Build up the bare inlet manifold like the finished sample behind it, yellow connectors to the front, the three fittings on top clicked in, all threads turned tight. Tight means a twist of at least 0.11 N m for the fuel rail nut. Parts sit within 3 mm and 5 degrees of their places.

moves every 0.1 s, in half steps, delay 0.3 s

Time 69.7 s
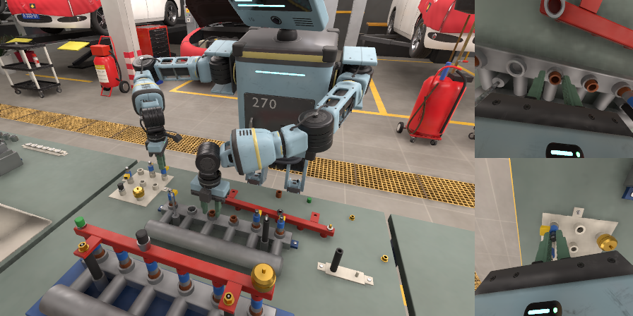C533 R424643457500600500504500400011e402562526 L479647397499600500595501468034e554576407

R533450470 L561408469
R560454446 L592412455
R584460424502500499500e492500392 L613426442
R598464410e500496364 L622442439
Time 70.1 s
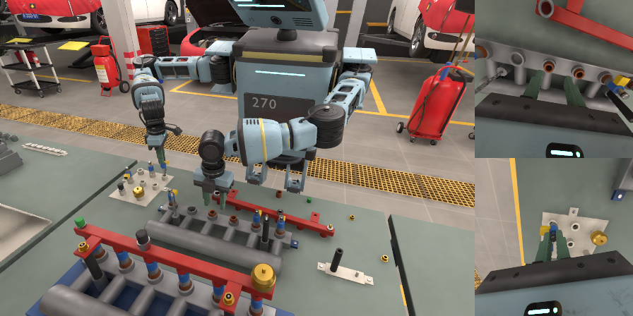C533 R426634455500600500504500400011e402561527 L484634394499600499595500467042e559571402

R602470406500502500500e514498355 L627460439
R605478407e528500353 L627474441
R605484407e542500356 L627486441
R604488405e556502364 L625496440
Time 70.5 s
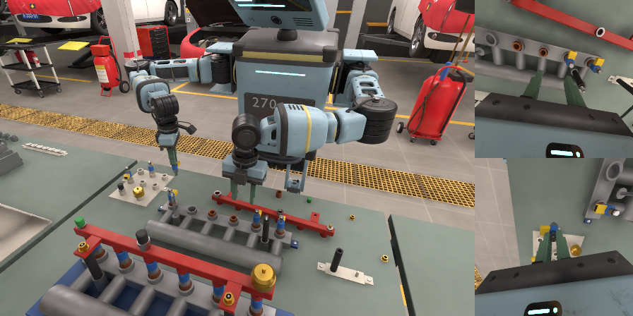C533 R444626438500600500503500400011e401561505 L508619382499600499595501468042e582561392

R604492405e568502372 L625508440
R606498404e578504381 L625524440501498497500
R605502407e586506391 L623542441
R601504408e593506403 L615552444
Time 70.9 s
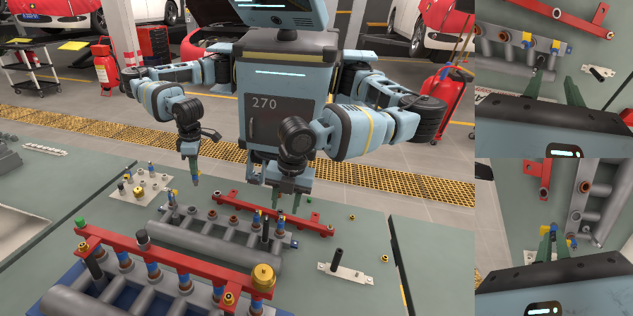C533 R467623418500600501503501400011e409561474 L535616369499600499595501467042e607559389

R587510420e586508423 L596566455
R566516439e569510447 L567576469
R539520463 L536570483
R513522484 L512548493
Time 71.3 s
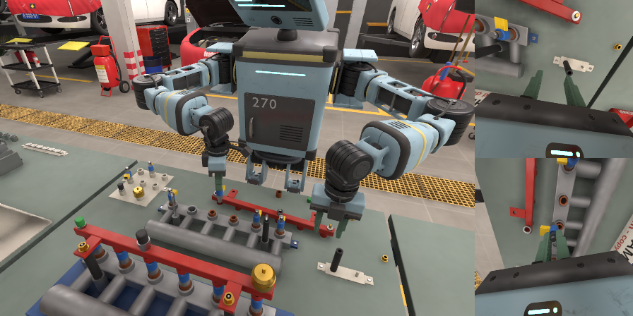C533 R489624398500600501503501400011e428562450 L561626357500600500595500468042e627562392

R501518497 L500526500
hold
R500502500
L500500500
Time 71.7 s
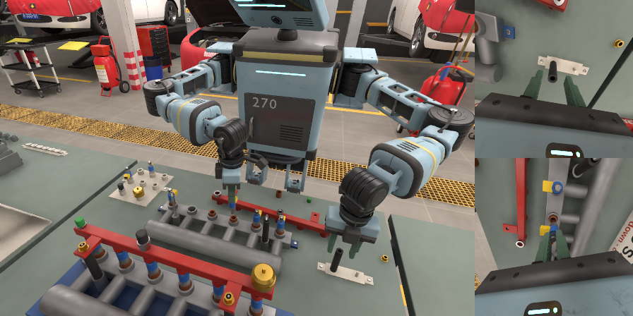C533 R496628391500600500503500400011e438565442 L568639354500600500595500468042e631568394

hold
hold
hold
hold
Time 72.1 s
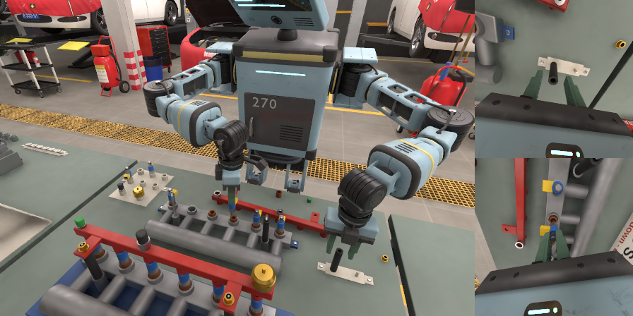C533 R496628391500600500503500400011e438565442 L568639354500600500595500468042e631568394

R504504500 L500504500
R506510500 L498510501
R504518500 L498512501
R502522499 L500508500
R500530500
R500534500
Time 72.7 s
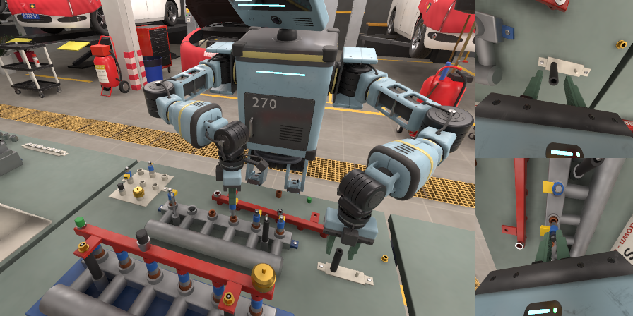C533 R497629391500600500503500400011e439566442 L567640354500600500595500468042e631569394

R500524500
hold
hold
hold
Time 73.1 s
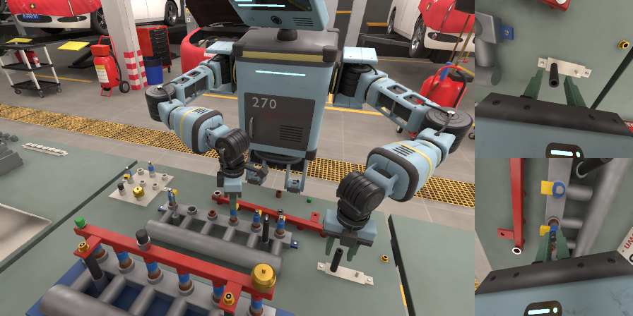C533 R497636391500600500503500400011e440569442 L567641354500600500595500468042e631569394

R500502500500498500513 L499500498500500500460
L499500498500500500460
L500500500500500500460
R500500500
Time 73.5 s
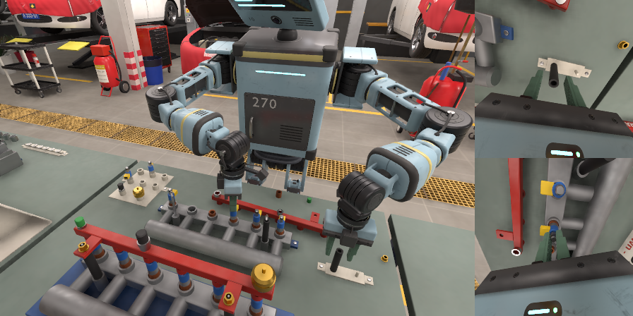C533 R497636391500600500503500400011e440570442 L567641354500600500595500468042e631569394

hold
hold
R500492500 L500490500
R500480500 L500474500
R500472500 L494444500
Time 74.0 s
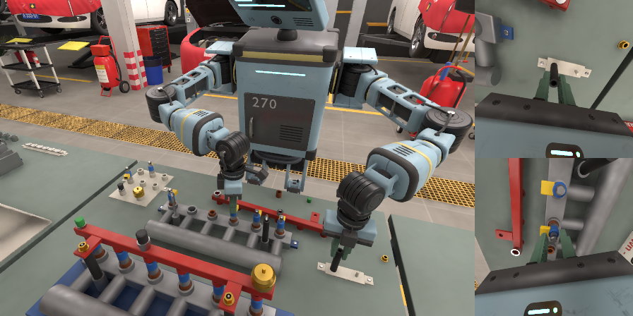C533 R497637391500600500504500400024e440570442 L567641354500600500595500468017e631569394

R498470501 L484414502
R484472508500500500512 L462396507500498500500
R463476521500496500500e463480521 L429392515500496500500
R435484537500492500500e439482541 L399400523502494499500
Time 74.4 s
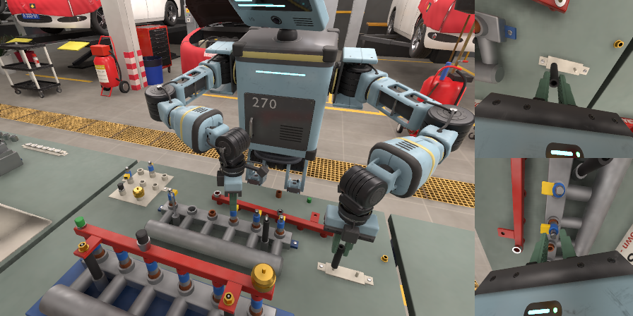C533 R497633391500600500504500400024e439568442 L567635354500600500595500468017e631567394

R405488553500486500500e419486567 L379414526502492499500
R386492565502482499500e410490587 L371430527500490500500
R380498571502478499500e412492599 L370446530500488500500
R380506571502476499500e419496605 L372466529500488500500
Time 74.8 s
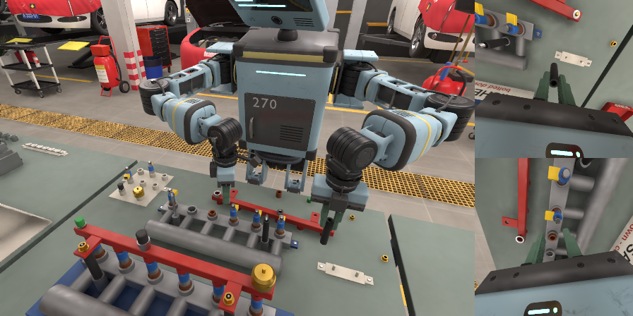C533 R490628396500600500506500400036e432565447 L553613357500600500596500471017e622558391

R379508569500476500500e430496612 L371480527498490501500
R383512568500478500500e443498611 L375490526498492501500
R389514563501482502500e457498608 L383494525498492501500
R409522553501488502500e471502585 L407502522501494502500
